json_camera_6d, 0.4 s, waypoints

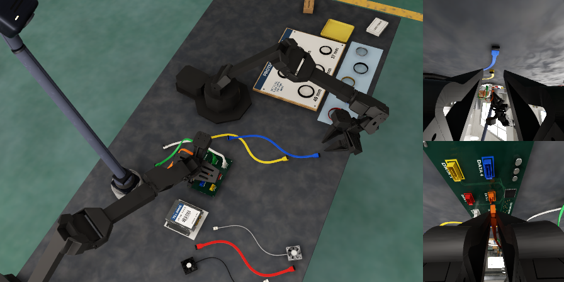R -16 83 1346, 33 0 94, -89 -35 31, 5. L 371 13 1344, -64 46 61, 11 84 -52, 29. Camera 1234, -7 -53 -85
{"right": {"position": [-0.016, 0.083, 1.346], "rotation": [-0.326, 0.938, 0.116, -0.887, -0.346, 0.306], "gripper": 0.005}, "left": {"position": [0.371, 0.013, 1.344], "rotation": [0.761, 0.266, 0.592, 0.112, 0.845, -0.523], "gripper": 0.029}}

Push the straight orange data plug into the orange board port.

{"right": {"position": [-0.016, 0.088, 1.353], "rotation": [-0.328, 0.938, 0.113, -0.888, -0.347, 0.302], "gripper": 0.000}, "left": {"position": [0.371, 0.013, 1.344], "rotation": [0.760, 0.266, 0.593, 0.112, 0.845, -0.523], "gripper": 0.029}}
